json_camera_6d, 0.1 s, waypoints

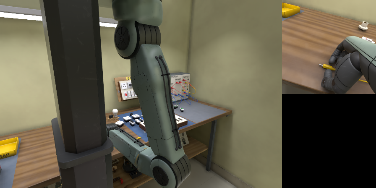R -308 347 826, -38 92 7, -48 -26 84, 9, tips 22 36 128, 23 77 131, 8 52 89, -13 48 79. Base. Camera 551, 0 -96 -26
{"arm": {"position": [-0.308, 0.347, 0.826], "rotation": [-0.792, -0.285, -0.539, -0.476, -0.263, 0.839], "gripper": 0.009, "thumb": [0.022, 0.036, 0.128], "index": [0.023, 0.077, 0.131], "middle": [0.008, 0.052, 0.089], "ring": [-0.013, 0.048, 0.079]}, "base": [0.000, 0.000, 0.000]}

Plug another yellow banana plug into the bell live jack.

{"arm": {"position": [-0.309, 0.349, 0.826], "rotation": [-0.791, -0.281, -0.543, -0.482, -0.261, 0.836], "gripper": 0.002, "thumb": [0.022, 0.040, 0.128], "index": [0.025, 0.071, 0.131], "middle": [0.008, 0.052, 0.090], "ring": [-0.013, 0.048, 0.079]}, "base": [0.000, 0.000, 0.000]}
